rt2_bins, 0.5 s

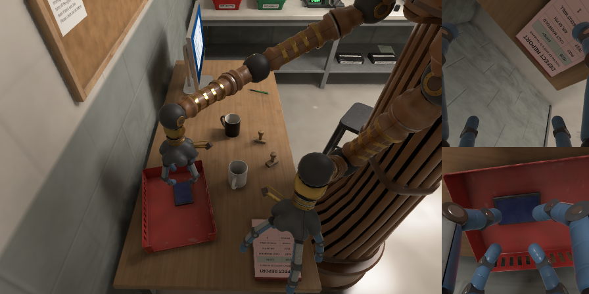R 761 137 870, 1 0 -100, 62 78 1, 65, tips 0 -40 179, 47 0 179, 0 44 179, -45 0 179. L 431 452 918, 19 32 -93, 2 -95 -32, 195, tips 0 110 179, 110 0 179, 0 -110 179, -110 0 179. Camera 588 765 1670, 2 -69 -72, -100 -2 -1

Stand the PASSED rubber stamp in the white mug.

0 81 85 142 127 128 70 194 128 131 127 121 128 127 128 122 127 134 128 127 128 128 128 128 128 128 0 128 128 128 128 128 128 128 128 128 128 128 128
